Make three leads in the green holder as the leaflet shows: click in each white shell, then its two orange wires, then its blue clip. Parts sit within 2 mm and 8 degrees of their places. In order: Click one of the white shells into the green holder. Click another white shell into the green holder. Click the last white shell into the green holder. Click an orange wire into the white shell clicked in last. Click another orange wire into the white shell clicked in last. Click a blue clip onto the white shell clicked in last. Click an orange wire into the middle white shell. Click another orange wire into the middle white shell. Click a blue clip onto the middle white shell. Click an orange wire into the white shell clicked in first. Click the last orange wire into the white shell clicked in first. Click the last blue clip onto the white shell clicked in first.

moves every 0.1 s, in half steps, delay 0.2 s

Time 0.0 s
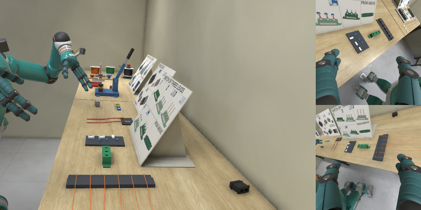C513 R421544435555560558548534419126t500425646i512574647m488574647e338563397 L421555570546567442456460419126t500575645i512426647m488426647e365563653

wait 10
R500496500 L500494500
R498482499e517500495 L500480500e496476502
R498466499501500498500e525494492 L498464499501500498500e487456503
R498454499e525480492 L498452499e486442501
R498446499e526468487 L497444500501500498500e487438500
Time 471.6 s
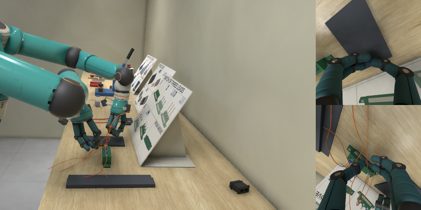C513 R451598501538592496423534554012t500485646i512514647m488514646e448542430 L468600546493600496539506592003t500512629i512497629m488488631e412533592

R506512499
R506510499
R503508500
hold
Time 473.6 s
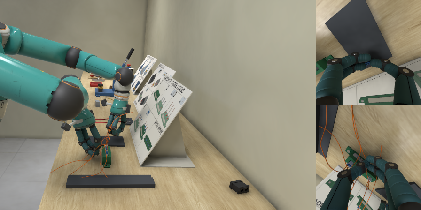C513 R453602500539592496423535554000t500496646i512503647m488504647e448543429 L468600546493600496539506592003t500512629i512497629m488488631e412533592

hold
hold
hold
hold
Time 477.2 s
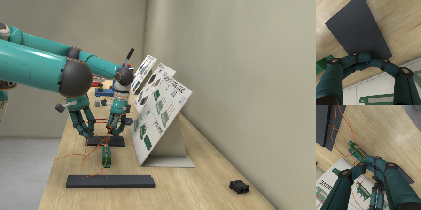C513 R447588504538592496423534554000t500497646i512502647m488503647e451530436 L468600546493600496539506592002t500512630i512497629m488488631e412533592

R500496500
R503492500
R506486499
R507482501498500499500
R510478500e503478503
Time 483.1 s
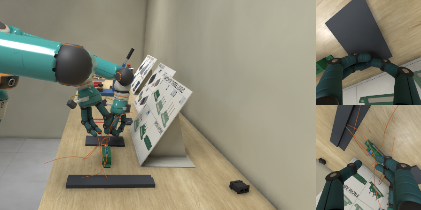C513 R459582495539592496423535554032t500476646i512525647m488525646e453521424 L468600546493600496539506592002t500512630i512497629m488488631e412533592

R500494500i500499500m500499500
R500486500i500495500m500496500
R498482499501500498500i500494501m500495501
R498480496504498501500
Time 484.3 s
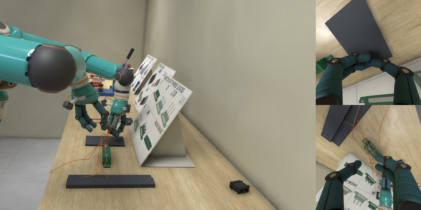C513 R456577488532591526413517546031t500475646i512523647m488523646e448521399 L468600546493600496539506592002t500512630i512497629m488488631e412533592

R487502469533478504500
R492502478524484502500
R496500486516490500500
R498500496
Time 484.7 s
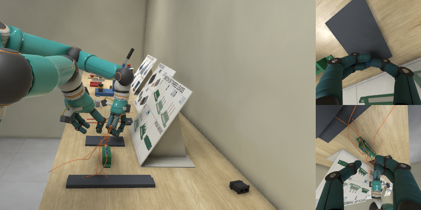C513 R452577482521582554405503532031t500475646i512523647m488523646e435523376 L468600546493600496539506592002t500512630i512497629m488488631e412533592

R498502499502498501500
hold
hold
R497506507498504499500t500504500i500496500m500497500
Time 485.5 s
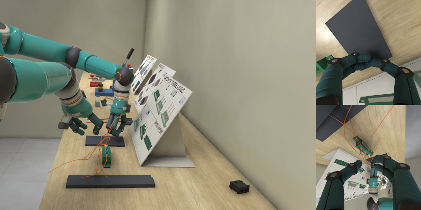C513 R451578482520578559405501531025t500478646i512520647m488521646e433525373 L468600546493600496539506592002t500512630i512497629m488488631e412533592

R479538555490528497500t500503499i500497499m500498500
R484538549491528498500t500506498i500495499m500496499
R489540540491526498500t500501500i500499500m500499500
R495538535491526495500m500499500
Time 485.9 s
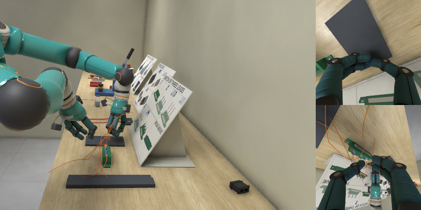C513 R447586493531582548412505547014t500484646i512515647m488516647e441538391 L468600546493600496539506592002t500512630i512497629m488488631e412533592

R497536529492526494500t500498501
R498526522495520496500i500501500
R497518513497512497500
R498510506498506499500 L500500500
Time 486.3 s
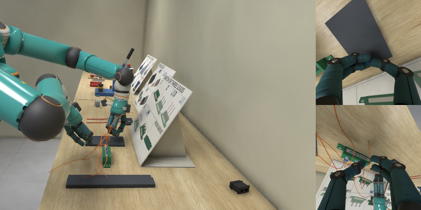C513 R445594501542583536423511563012t500485645i512513647m488515646e443549408 L468600546493600496539506592002t500512630i512497629m488488631e412533592

hold
hold
R506502502497500500500
R511504506495500503500
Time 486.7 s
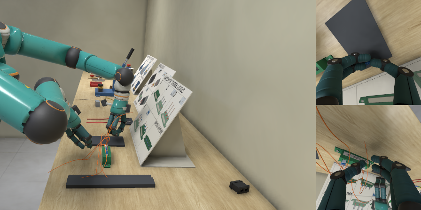C513 R445597503545583533427513567012t500485646i512514647m488515646e443552412 L468600546493600496539506592002t500512630i512497629m488488631e412533592

R512508510493498505500
R514510514492498507500
R516512513493498505500
R512510510495498503500
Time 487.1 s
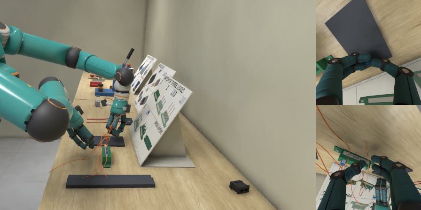C513 R447598504543585530427514566012t500485646i512514647m488515646e444551414 L468600546493600496539506592002t500512630i512497629m488488631e412533592

R508512506
R506512505
R506510502
R504506501
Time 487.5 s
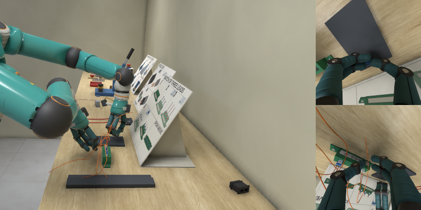C513 R449600506540587527425514565012t500485646i512514647m488515646e444550417 L468600546493600496539506592002t500512630i512497629m488488631e412533592

hold
R500502500
hold
hold
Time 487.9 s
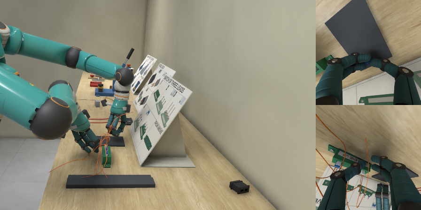C513 R450602506540587527425514565012t500485646i512514647m488515646e444551417 L468600546493600496539506592002t500512630i512497629m488488631e412533592

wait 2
Rt500505500i500495500m500496500
hold
Rt500505500i500495500m500496500
Rt500505500i500495500m500495500
Rt500505500i500495500
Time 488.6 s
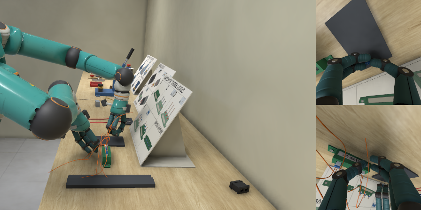C513 R450602506540587527425514565005t500489646i512510647m488512646e444551417 L468600546493600496539506592002t500512630i512497629m488488631e412533592

Rt500505500i500495500m500495500
Rt500505500i500495500m500495500
Rt500506500i500494500m500495500
Rm500494500
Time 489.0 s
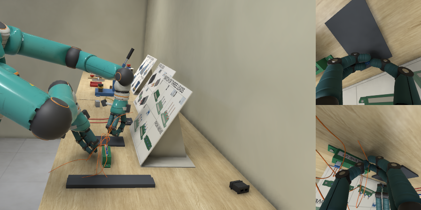C513 R450602506540587527425514565000t500494646i512506647m488508647e444551417 L468600546493600496539506592002t500512630i512497629m488488631e412533592

Rm500494499
Rt500507497i500494497m500495498
Rt500509496i500492497m500493497
hold
Rt500508496i500493497
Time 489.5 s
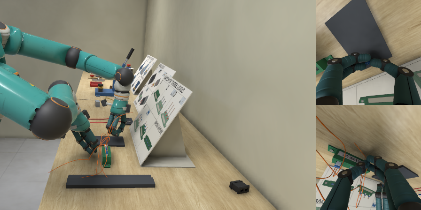C513 R450602506540587527425514565000t500495647i512504648m488504648e444551417 L468600546493600496539506592002t500512630i512497629m488488631e412533592

R500498500
R500494500
R497488500
R494478498
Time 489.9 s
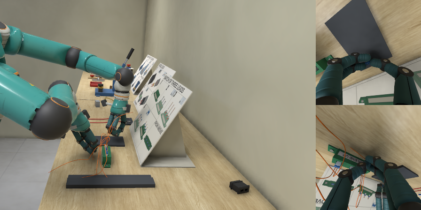C513 R450602506540587527425514565000t500498646i512501647m488503647e444551417 L468600546493600496539506592002t500512630i512497629m488488631e412533592

R493470497
R491464492500494503500e510474490
R492462488502486504500
R496460479503478505500
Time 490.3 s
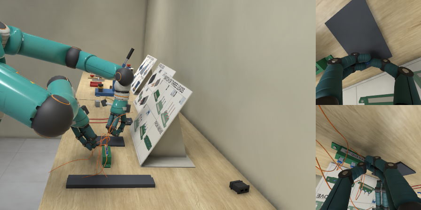C513 R449598506540587527425514565000t500498646i512501647m488503647e445549417 L468600546493600496539506592002t500512630i512497629m488488631e412533592

R499460473505470507500
R502460468508468506500
R506466464506472505500
R513474462505478504500
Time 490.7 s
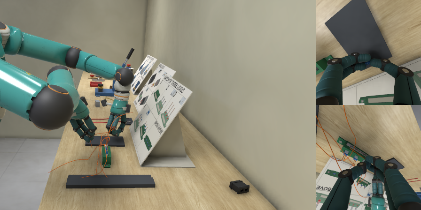C513 R448589502532588535416510553000t500498646i512501647m488503647e446542408 L468600546493600496539506592002t500512630i512497629m488488631e412533592

R517478460505482504500
R520482457502484504500
R522484456502484504500
R524488460503484503500
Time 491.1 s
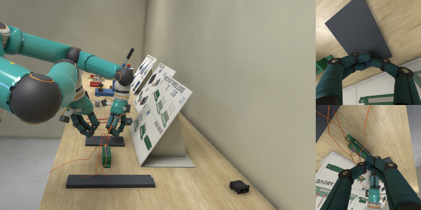C513 R450583495523587543408505539000t500498646i512501647m488503647e444534394 L468600546493600496539506592002t500512630i512497629m488488631e412533592

R525492463503484503500
R525494466503484503500
R522496469503488503500
R515498479503492503500
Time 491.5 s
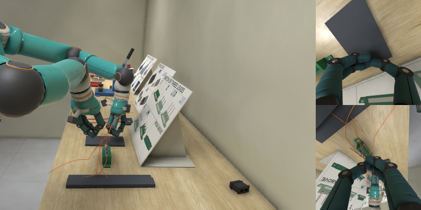C513 R455580485514587547403502526000t500498646i512501647m488503647e439528383 L468600546493600496539506592002t500512630i512497629m488488631e412533592

R509498489502494501500
R504500495
hold
hold
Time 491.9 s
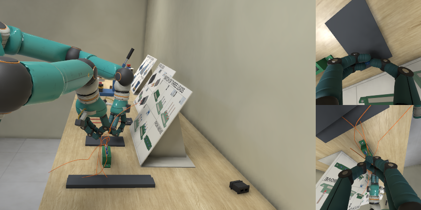C513 R458580481509586550402500519000t500498646i512501647m488503647e437526378 L468600546493600496539506592002t500512630i512497629m488488631e412533592

R500500500
hold
hold
hold
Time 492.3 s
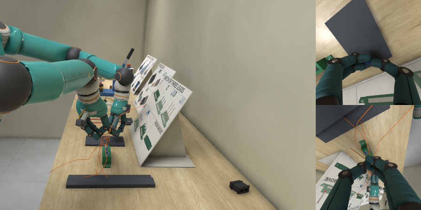C513 R458580481509586550402500519000t500498646i512501647m488503647e436526378 L468600546493600496539506592002t500512630i512497629m488488631e412533592

hold
hold
hold
hold
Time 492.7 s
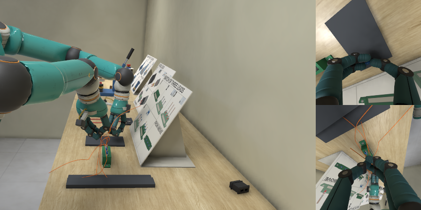C513 R458580481509586550402500519000t500498646i512501647m488503647e436526378 L468600546493600496539506592002t500512630i512497629m488488631e412533592

hold
hold
hold
hold
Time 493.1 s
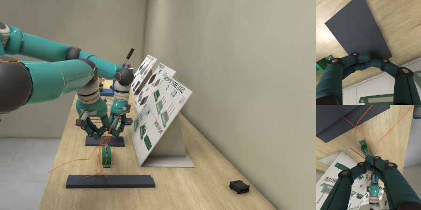C513 R458580481509586550402500519000t500498646i512501647m488503647e436526378 L468600546493600496539506592002t500512630i512497629m488488631e412533592

L493496487t500494497i500501500m500509496
L485488470500498500500t500493496i500502499m500510495
L473480447500496500500
L464476430500494500500t500492495i500503499m500511494
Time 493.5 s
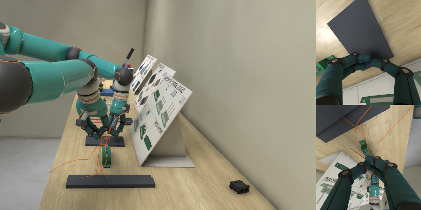C513 R458580481509586550402500519000t500498646i512501647m488503647e437526378 L467600544493600496539506592002t500512630i512497629m488488632e412533592

L460478422500494500500
L461482424500492500500
L464494430500492500500
L466504434499494502500
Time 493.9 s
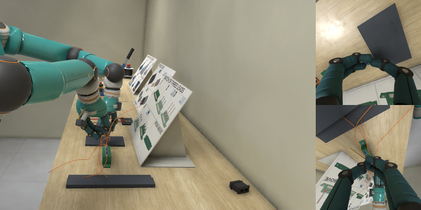C513 R458580481509586550402500519000t500498646i512501647m488503647e436526378 L459595529494600496535506593001t500512630i512500628m488488632e414533589

L468510438499494502500
L470512442500494500500e515510471
L475510454500494500500
L484504469
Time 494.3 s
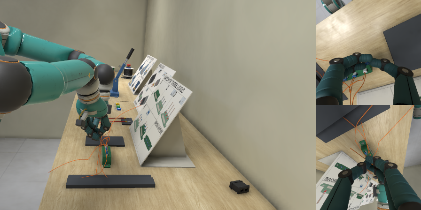C513 R458580481509586550402500519000t500498646i512501647m488503647e437526378 L452596515494600496530506595000t500512630i512500628m488488632e418535582

L493502487
L498502496
hold
hold
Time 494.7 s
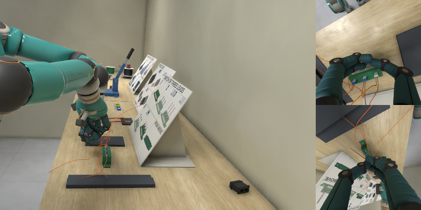C513 R458580481509586550402500519000t500498646i512501647m488503647e437526378 L449597509494600496528506596000t500511630i512500628m488488632e420536578

hold
L507500501
L515500504
L522502505498498499500
L529502505
L532502505
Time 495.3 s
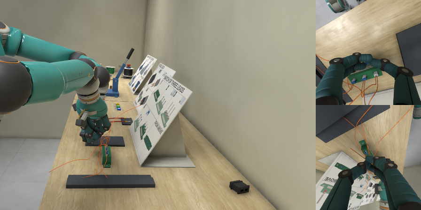C513 R458580481509586550402500519000t500498646i512501647m488503647e437526378 L450597510494600496528506596000t500511630i512500628m488488632e420536578

L529502505
L525502505
L517500504
L509500502500498500500
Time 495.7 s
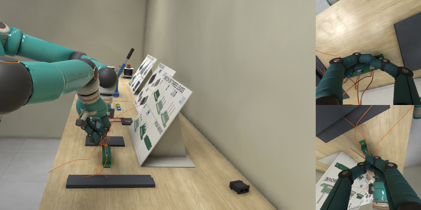C513 R458580481509586550402500519000t500498646i512501647m488503647e437526378 L457598511494600495527507596000t500511630i512500628m488488632e421536577

hold
hold
hold
hold
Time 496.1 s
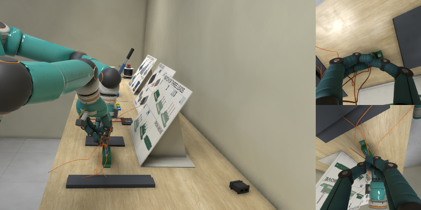C513 R458580481509586550402500519000t500498646i512501647m488503647e437526378 L459598512494600495526507596000t500511630i512500628m488488632e421536576

hold
hold
hold
hold
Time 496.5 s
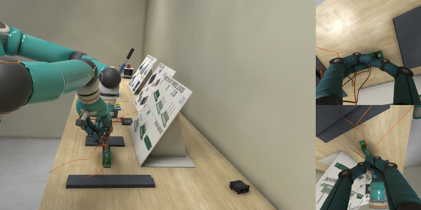C513 R458580481509586550402500519000t500498646i512501647m488503647e437526378 L459598512494600495526507596000t500511630i512500628m488488632e421536576

hold
hold
L504500501
L506500502502502501500
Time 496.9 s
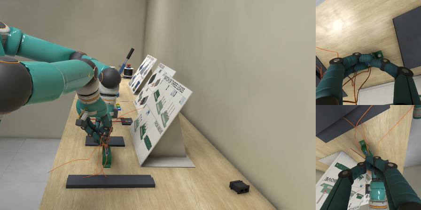C513 R458580481509586550402500519000t500498646i512501647m488503647e437526378 L459598512494600495526507596000t500511630i512500628m488488632e421536576

L507500503
L507502503
hold
L503500500
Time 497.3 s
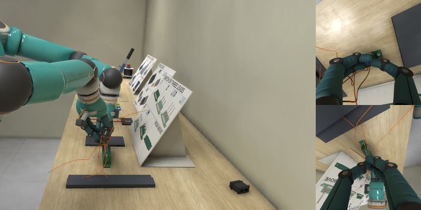C513 R458580481509586550402500519000t500498646i512501647m488503647e437526378 L460598512493600496527506596000t500511630i512500628m488488632e421536575

hold
hold
hold
L503500500
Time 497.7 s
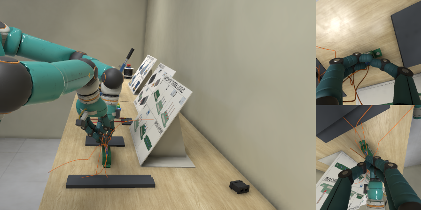C513 R458580481509586550402500519000t500498646i512501647m488503647e437526378 L461598512493600496527506596000t500511630i512500628m488488632e421536575

hold
L503500497
hold
hold
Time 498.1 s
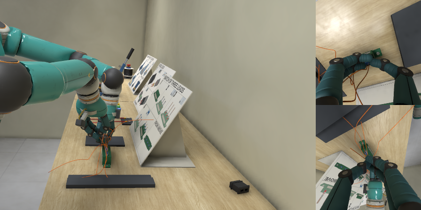C513 R458580481509586550402500519000t500498646i512501647m488503647e437526378 L461598512493600496527506596000t500511630i512500628m488488632e422536575

L501500498
hold
hold
L502500501
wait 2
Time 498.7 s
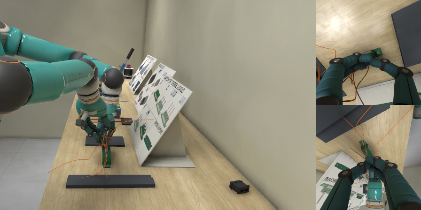C513 R458580481509586550402500519000t500498646i512501647m488503647e437526378 L461598512493600496527506596000t500511630i512500628m488488632e422536574

hold
hold
L500502500
L500504500
L500508500
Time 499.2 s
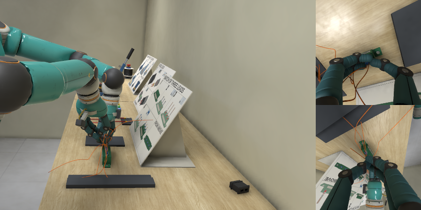C513 R458580481509586550402500519000t500498646i512501647m488503647e437526378 L462598512493600496527506596000t500511630i512500628m488488632e422536575

L502508501
L502508501
L500506500
L500504500
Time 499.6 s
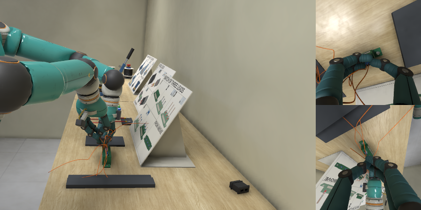C513 R458580481509586550402500519000t500498646i512501647m488503647e437526378 L462599512493600495527506596000t500511630i512500628m488488632e422536574

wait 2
Lt500492495m500511495
Lt500494496i500498501m500508496
Lt500499498i500491502m500503498
Lt500503500i500487503m500499499
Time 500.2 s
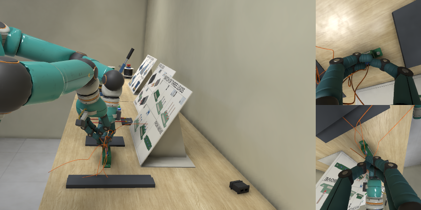C513 R458580481509586550402500519000t500498646i512501647m488503647e437526378 L462599512494600495527506596000t500511630i512500628m488488632e421537575

Lt500504500i500488502m500498499
Lt500504500m500497499
Lt500502500
Lm500497500
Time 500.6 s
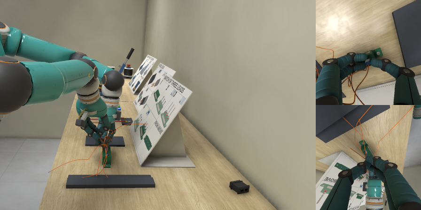C513 R458580481509586550402500519000t500498646i512501647m488503647e437526378 L462600512494600495527506596009t500514630i512488630m488488630e421537575

L501500498
L501496498503502497500m500498501
L500490497505504494500m500498502
L498486499506506492500m500498502
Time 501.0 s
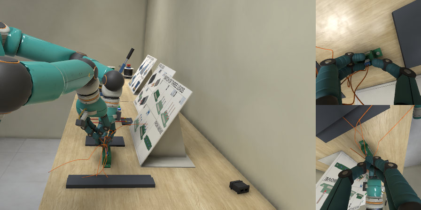C513 R458580481509586550402500519000t500498646i512501647m488503647e437526378 L462600512494600496527506596012t500516629i512486630m488486629e421537574

L497488500505506491500
L497492500502504494500m500501500
L499498502501502498500
L500500500
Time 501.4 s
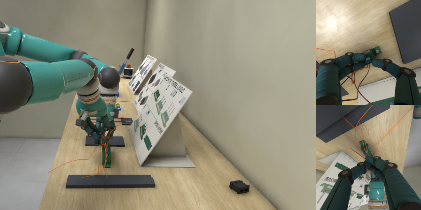C513 R458580481509586550402500519000t500498646i512501647m488503647e437526378 L461597512500600499532501595013t500516629i512486630m488484631e422535575

hold
hold
Lm500501499
Lt500497498i500502499m500503498
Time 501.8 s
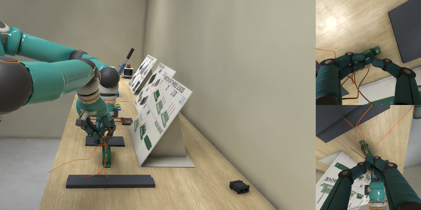C513 R458580481509586550402500519000t500498646i512501647m488503647e437526378 L461597512500600500532500595013t500516629i512486630m488485631e422535575

Lt500499500i500501500m500501500
Lt500497499i500502499m500502499
Lt500495498i500504498m500504498
Lt500493496i500506497m500506497
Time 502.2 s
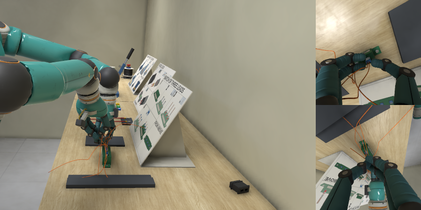C513 R458580481509586550402500519000t500498646i512501647m488503647e437526378 L461597512500600500532500595010t500514629i512487630m488487630e422535575

Lt500501501i500499501m500499501
Lt500500501i500500501m500501501
Lt500498500i500501500m500502500
Lt500496498i500504499
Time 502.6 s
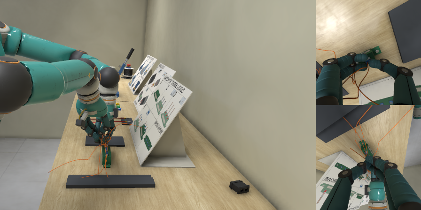C513 R458580481509586550402500519000t500498646i512501647m488503647e437526378 L461597512500600500532500595002t500509626i512491628m488491628e422535575

Lt500501501i500500501m500499501
L500502500t500503503
Lt500504503m500498502
L500504500t500502501m500499501
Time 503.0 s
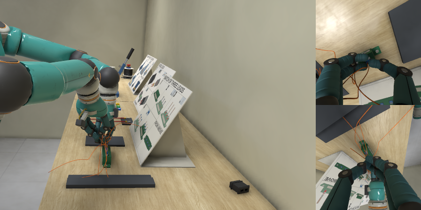C513 R458580481509586550402500519000t500498646i512501647m488503647e437526378 L461597512500600500532500595001t500509628i512491629m488491630e422535575

L500506500
L500510500
L499512502
L499516502
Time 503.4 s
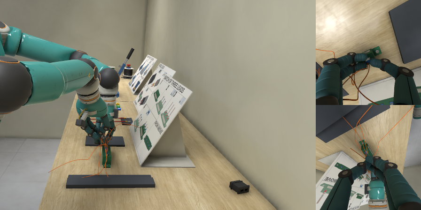C513 R458580481509586550402500519000t500498646i512501647m488503647e437526378 L461598512500600500532500595005t500512629i512490630m488490630e422535575

L499518502t500499501
L499520502
Lt500499501i500501500m500499501
Lt500497500i500503499m500502501
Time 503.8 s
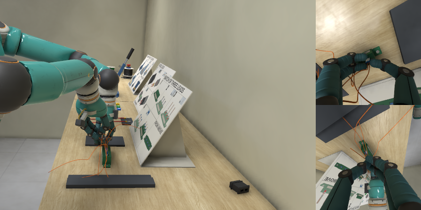C513 R458580481509586550402500519000t500498646i512501647m488503647e437526378 L462599512500600499532501595005t500512628i512490630m488490629e422536575

Lt500495498i500505497m500504499
Lt500494498i500505497m500505499
hold
hold
